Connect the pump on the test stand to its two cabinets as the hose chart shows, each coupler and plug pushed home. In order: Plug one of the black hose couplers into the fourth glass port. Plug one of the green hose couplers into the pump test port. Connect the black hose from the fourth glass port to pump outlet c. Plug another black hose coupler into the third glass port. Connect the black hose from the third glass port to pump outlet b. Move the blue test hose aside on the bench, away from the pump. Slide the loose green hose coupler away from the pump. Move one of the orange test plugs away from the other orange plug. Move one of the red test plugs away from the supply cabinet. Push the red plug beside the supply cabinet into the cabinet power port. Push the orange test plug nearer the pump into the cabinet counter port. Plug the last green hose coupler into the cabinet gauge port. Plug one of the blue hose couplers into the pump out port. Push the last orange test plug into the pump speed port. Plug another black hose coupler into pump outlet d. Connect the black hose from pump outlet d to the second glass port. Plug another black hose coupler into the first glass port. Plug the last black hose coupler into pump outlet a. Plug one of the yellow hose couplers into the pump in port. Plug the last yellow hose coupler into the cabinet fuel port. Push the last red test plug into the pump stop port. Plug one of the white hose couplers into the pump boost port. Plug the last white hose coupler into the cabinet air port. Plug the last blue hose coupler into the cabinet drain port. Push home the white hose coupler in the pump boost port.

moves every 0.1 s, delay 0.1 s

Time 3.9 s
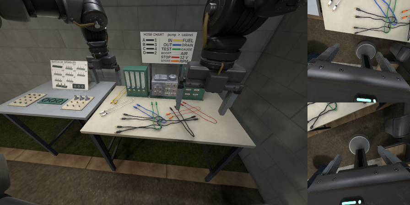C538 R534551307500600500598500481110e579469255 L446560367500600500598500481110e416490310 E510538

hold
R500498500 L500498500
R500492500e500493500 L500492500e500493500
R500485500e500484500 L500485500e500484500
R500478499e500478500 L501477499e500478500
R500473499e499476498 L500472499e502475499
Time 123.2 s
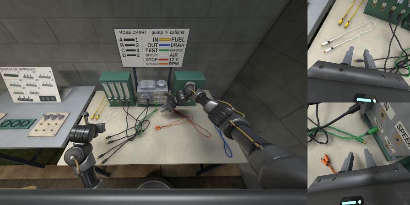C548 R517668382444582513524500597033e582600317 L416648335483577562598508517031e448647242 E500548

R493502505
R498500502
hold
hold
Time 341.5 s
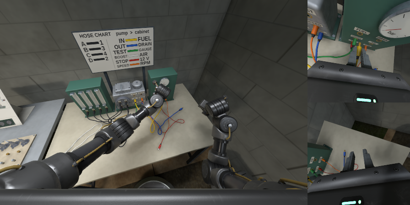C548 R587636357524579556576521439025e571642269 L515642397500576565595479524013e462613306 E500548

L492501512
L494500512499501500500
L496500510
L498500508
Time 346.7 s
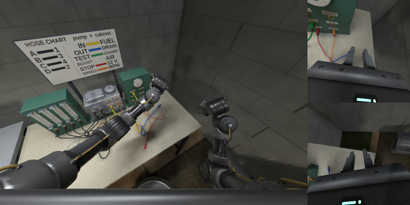C548 R587636356524579556576521439025e572642269 L511627395500576564595479524025e458611309 E500548

hold
hold
L499500500
hold
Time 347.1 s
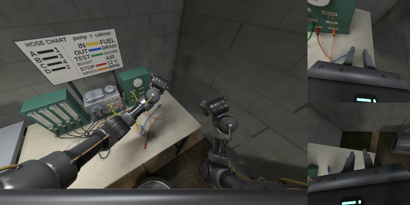C548 R587636357524579556576521439025e571642269 L511627395500576565595479524025e458611309 E500548

hold
hold
L500500498500502500500
L499501496500505500500
L499502492500509500500
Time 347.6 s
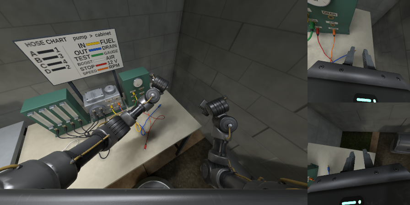C548 R587636357524579556576521439025e571642269 L511627395501576564595479523025e458612309 E500548

L499502488500513501500
L498502484499517501500
L498503482499519501500
L498504481500520501500
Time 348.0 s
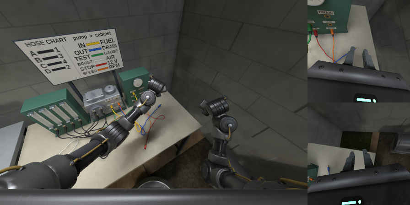C548 R587636357524579556576521439025e572642269 L510628390511577563598480507025e456618303 E500548

L498503482500519501500
L498502489500512501500
Le501502497
L500501500e494498505
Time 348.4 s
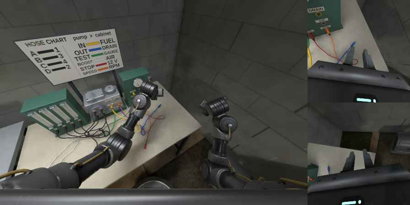C548 R587636357524579556576521439025e572642269 L509629384525577558597482483025e460625294 E500548

Le494496507
Le496495507
Le497494508
L500499499e497493510
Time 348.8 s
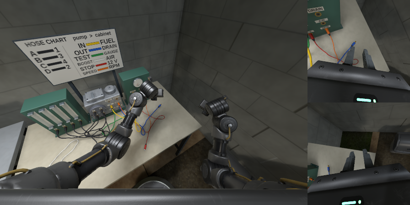C548 R587636356524579556576521439025e572642269 L509630384525577559597482483025e458624296 E500548

Le496492511
Le495490512
Le494489513
Le493488514
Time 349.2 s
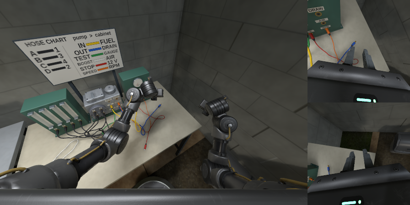C548 R587636357524579556576521439025e571642269 L509629384525577559597482483025e455621300 E500548

Le491486515
Le489484517
Le486482519
Le484480520
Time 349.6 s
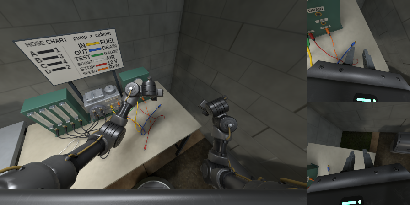C548 R587636357524579556576521439025e572642269 L509629384525577559597482483025e451616307 E500548

Le482478520
Le481476520
L500499500e480474520
Le480471519
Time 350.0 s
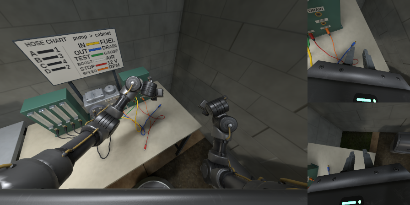C548 R587636357524579556576521439025e571642269 L509629384525577559597482483025e444607315 E500548

Le480469518
Le481467518
Le484466517
L499500495499505500500e481471513
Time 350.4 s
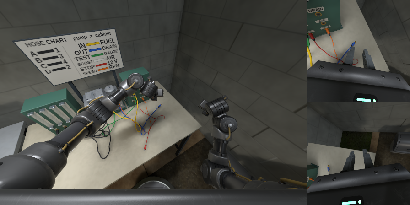C548 R587636357524579556576521439025e572642269 L509629384525577559597482483025e436596322 E500548

L498501488499513500500e476484505
L497503481499519501500e473497499
L497503479500521501503
L497503480500521501500
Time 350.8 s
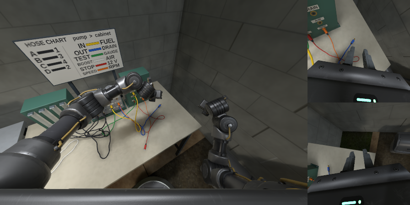C548 R587636357524579556576521439025e571642269 L508630380532578554594483469025e427589325 E500548

L498504480500521501500
L498504480500521501500
L497504480500521501500
L496503480500521501500
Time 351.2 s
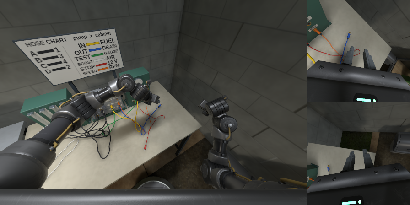C548 R587636357524579556576521439025e571642269 L507632371545578543581485444028e419590323 E500548

L496503479500520501500
L496503479500520500500
L496503479500520500500
L496504480501521501500
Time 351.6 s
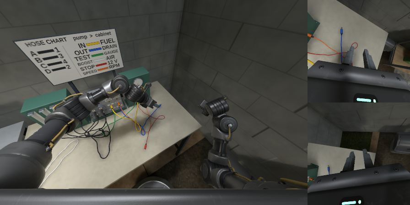C548 R587636357524579556576521439025e572642269 L506633363554579530562486423028e413591321 E500548

L496503480501521501500
L496503479501520501500
L495503479501520501500
L495504478500521500500
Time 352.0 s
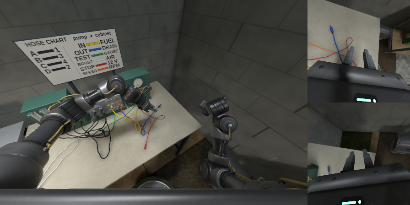C548 R587636357524579556576521439025e572642269 L504634355560579514538488408028e409591320 E500548

L495504479500521500500
L495504479501520500500
L494503479501520501500e497489504
L494503479501520501500e495481506
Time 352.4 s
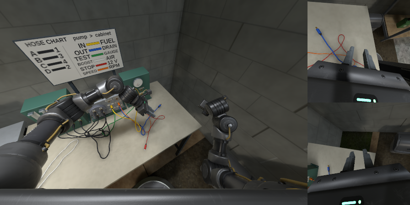C548 R587636357524579556576521439025e572642269 L502636347561579498510489401028e407590320 E500548

L494502480501520500500e496478507
L494503479501521500500
L493503479501521500503
L494504479501520500500e503489505
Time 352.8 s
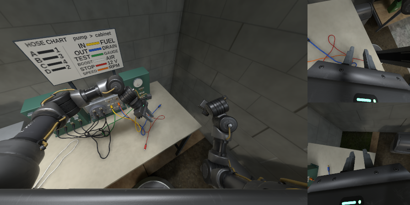C548 R587636357524579556576521439025e572642269 L499637338558580482482491402028e406583322 E500548

L494503480501520500500e504484507
L493503480501521500500e506485507
L493504480501521500500
L494507482501520500500e511489506
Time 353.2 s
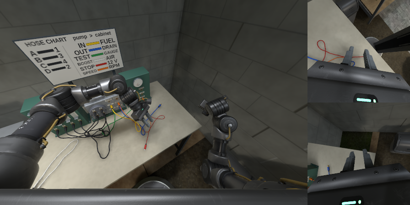C548 R587636357524579556576521439025e571642269 L497638330550580468455493411031e407578324 E500548

L495509485501520500500e513485507
L495512487501520500500e516488507
L495515489501520500500
L495516490501520499500
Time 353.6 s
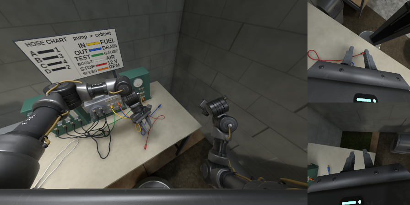C548 R587636357524579556576521439025e572642269 L494642324540581457432494427031e412574327 E500548

L496517491501520499500e524491507
L495518491501521499500e527487508
L495517492501521500500e529491506
L495517492501520499500e528499505
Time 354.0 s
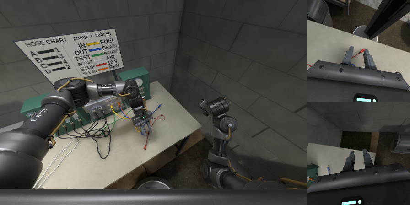C548 R587636357524579556576521439025e572642269 L493649320527581448414496449031e422571329 E500548

L496517493501520499500e527500502
L495518492501520499500e528500502
L495518492501520499500
L496517492501520499500
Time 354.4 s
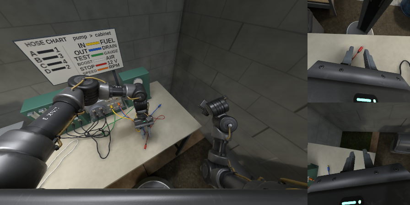C548 R587636356524579556576521439025e571642269 L490656317513581443403498475031e433570331 E500548

L496517492501521499500
L496516493501519499500
L496515494500517499500
L496512495500514499500
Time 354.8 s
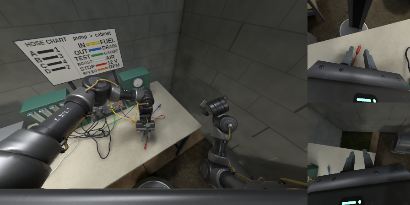C548 R587636357524579556576521439025e571642269 L488663314498582442400499503031e444571330 E500548

L497508497501510500500
L498505498501506500500
hold
hold
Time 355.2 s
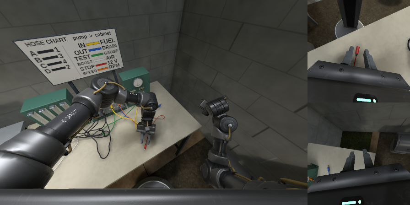C548 R587636357524579556576521439025e571642269 L487667312490582444402500518031e450572329 E500548

hold
hold
L500504500
L500509499
L500516498
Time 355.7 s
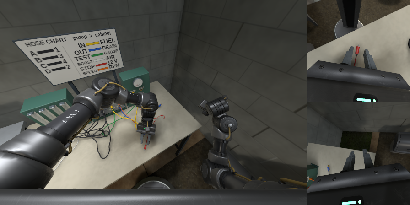C548 R587636357524579556576521439025e571642269 L487668312489582444402500519031e451572329 E500548

L500520498500501500500
L500520498
L500517499
L500512499
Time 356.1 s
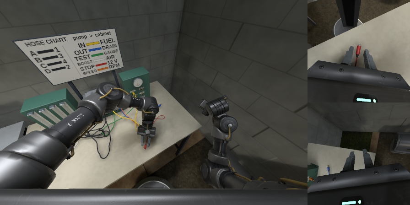C548 R587636356524579556576521439025e571642269 L487675312489582444402500519031e453577327 E500548

L500508500
hold
L500501500
hold
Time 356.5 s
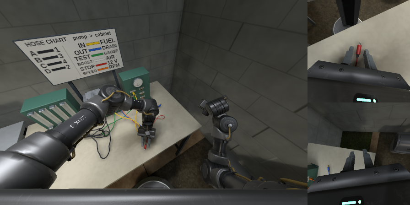C548 R587636357524579556576521439025e571642269 L487678312489582444402500520031e455580326 E500548

L500500500500500500469
L500500500
hold
hold
hold
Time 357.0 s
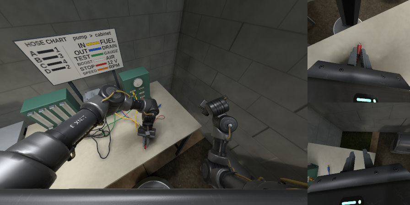C548 R587636357524579556576521439025e571642269 L487678312489582444402500520012e455580326 E500548

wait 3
L500496500
L500491501
L500484504500499500500
L500478505500497500500
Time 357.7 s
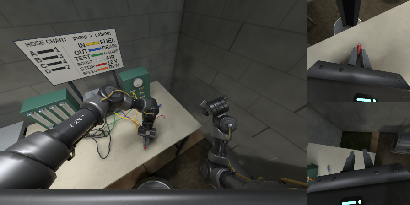C548 R587636357524579556576521439025e571642269 L487677312489582444402500519011e454579327 E500548

L499474507500494501500
L497474508500490501500
L496477509500486501500
L495481509500482501500
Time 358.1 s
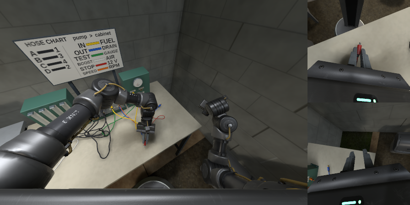C548 R587636357524579556576521439025e571642269 L487667315493582443401499512011e448573329 E500548

L495483509500480502500
L495483509500480502500
L495483509500480502500
L494483509500480502500
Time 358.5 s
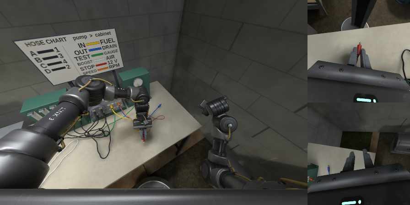C548 R587636357524579556576521439025e571642269 L485660318506582444401497486011e435570330 E500548

L494484510500480502500
L494484510500480501500
L494483510500480501500
L494483510500481502500
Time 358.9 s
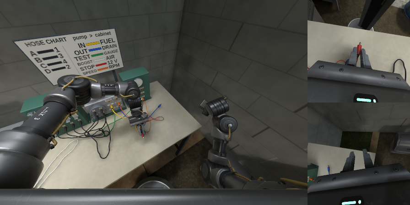C548 R587636357524579556576521439025e571642269 L483653322519583448409495459011e422569330 E500548

L494483510500481502500
L495483510499480502500e473495493
L494483510499480501500e473493494
L494483511499480501500e474494493
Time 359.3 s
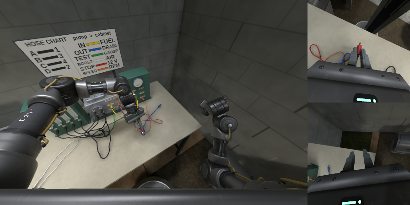C548 R587636357524579556576521439025e571642269 L481647326530584454424492435011e410568327 E500548

L493484510499480501500e474500491
L493484510499480501500e475501490
L492487509499481501500e476501489
L492490508498481501500e477500489
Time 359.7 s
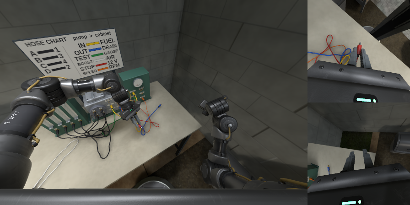C548 R587636357524579556576521439025e572642269 L478640331541584463445490417011e399567324 E500548

L491493506498480500500
L490495505498480499500
L489496505498480499500
L489496504498481499500
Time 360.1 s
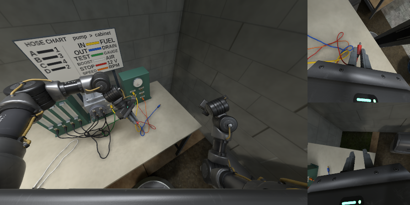C548 R587636357524579556576521439025e571642269 L475637333549583474470488405011e389568319 E500548

L489496504498480499500
L489496505498480499500
L489496505498480498500
L488496505499481498500
